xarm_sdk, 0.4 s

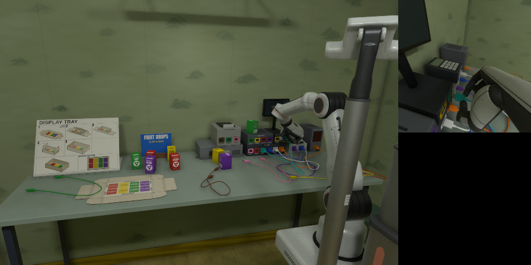R 748 -190 918, 44 -2 -90, -6 -100 -1, 4, tips 25 49 154, 27 84 156, 9 64 89, -15 61 79, -31 60 72. Base. Camera -563 670 1391, 94 -21 -27, -21 -98 1
arm.set_servo_cartesian([748.1, -189.9, 917.9, -179.4, -26.0, -3.8])
arm.set_gripper_position(23)
arm.move_thumb(25.4, 48.7, 154.3)
arm.move_index(26.8, 83.7, 156.2)
arm.move_middle(9.3, 63.6, 89.4)
arm.move_ring(-14.8, 61.1, 79.4)
arm.move_little(-31.4, 60.0, 72.3)
base.move(0.0, 0.0, 0.0)

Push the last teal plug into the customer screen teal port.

arm.set_servo_cartesian([759.4, -190.5, 919.1, -179.4, -26.6, -3.8])
arm.set_gripper_position(0)
arm.move_thumb(29.5, 73.8, 141.2)
arm.move_index(30.1, 60.6, 142.2)
arm.move_middle(9.3, 62.8, 89.9)
arm.move_ring(-15.1, 61.6, 79.0)
arm.move_little(-30.7, 59.9, 72.3)
base.move(0.1, 0.0, 0.0)
